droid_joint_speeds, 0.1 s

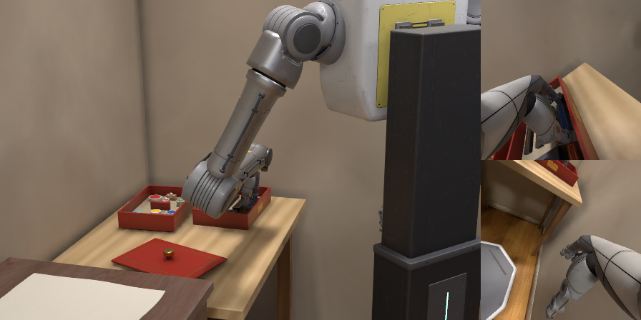R joints -38 26 -30 122 -1 -48 9, 224 -246 766, -12 -6 -99, 93 35 -13, 104, tips 9 -10 133, 25 112 135, 7 113 135, -11 113 131. L joints 7 31 -45 111 21 -51 8, 488 107 834, 6 -6 -100, -71 70 -8, 38, tips 12 -12 134, 17 -85 135, 7 -49 68, -11 -46 60. Torso joints 883. Base. Camera -1106 1040 1519, 83 -47 -29, -50 -87 -2

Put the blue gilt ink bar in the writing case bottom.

[0.00, 0.00, 0.00, 0.00, 0.00, 0.00, 0.00, 0.00, 0.000, 0.000, 0.000, 0.000, 0.000, 0.000, 0.000, 0.000, 0.000, 0.000, 0.000, 0.000, 0.00, 0.00, 0.00, 0.00, 0.00, 0.00, 0.00, 0.77, 0.000, 0.046, 0.005, -0.004, -0.050, 0.006, 0.000, 0.000, 0.000, 0.000, 0.000, 0.000, 0.000, 0.000, 0.000, 0.00]
